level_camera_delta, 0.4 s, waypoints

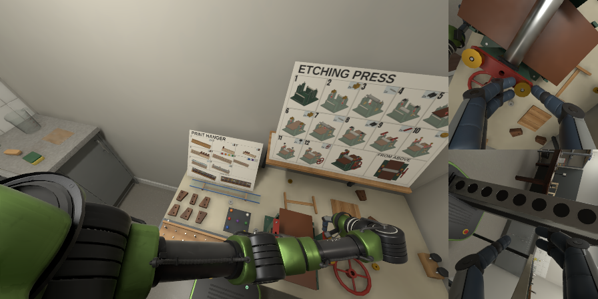R 297 952 -143, -92 31 -25, -20 -91 -37, 39, tips 0 -29 145, 12 28 146, -12 28 146. L 414 721 163, 0 100 0, -26 0 97, 25, tips 0 21 145, 12 -21 146, -12 -21 146. Base. Camera 1776, 0 77 64, 100 0 0

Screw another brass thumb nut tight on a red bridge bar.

R500500500500500500501t500500500i500500500m500500500 L500500500500504500475t500467482i500526488m500525489 B500500500
